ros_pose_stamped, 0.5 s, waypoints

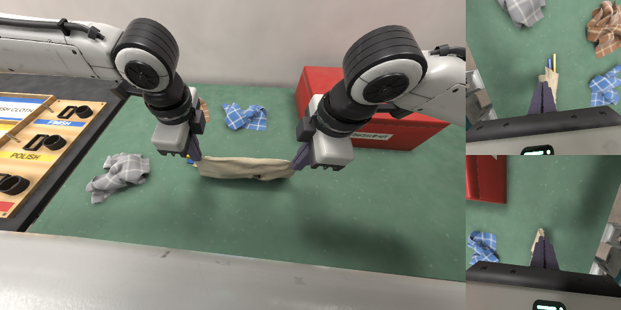R 377 -133 922, 14 0 -99, -99 2 -14, 2. L 380 129 920, 15 0 -99, 99 -2 15, 2. Base. Head 6 54. Camera 142 7 1268, 58 6 -81, 10 -99 0
right_pose: {position: {x: 0.3775, y: -0.1327, z: 0.9220}, orientation: {x: -0.699, y: 0.711, z: -0.049, w: 0.053}}
right_gripper: {position: 0.0021}
left_pose: {position: {x: 0.3799, y: 0.1286, z: 0.9204}, orientation: {x: 0.711, y: 0.699, z: 0.052, w: 0.052}}
left_gripper: {position: 0.0018}
base: {forward: 0.0000, left: 0.0000, turn_left: 0.000}
head: {pan: 0.101, tilt: 0.949}

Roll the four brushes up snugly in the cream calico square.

right_pose: {position: {x: 0.4342, y: -0.1331, z: 0.9541}, orientation: {x: -0.695, y: 0.704, z: -0.102, w: 0.103}}
right_gripper: {position: 0.0000}
left_pose: {position: {x: 0.4377, y: 0.1282, z: 0.9535}, orientation: {x: 0.706, y: 0.694, z: 0.099, w: 0.103}}
left_gripper: {position: 0.0000}
base: {forward: 0.0000, left: -0.0001, turn_left: 0.000}
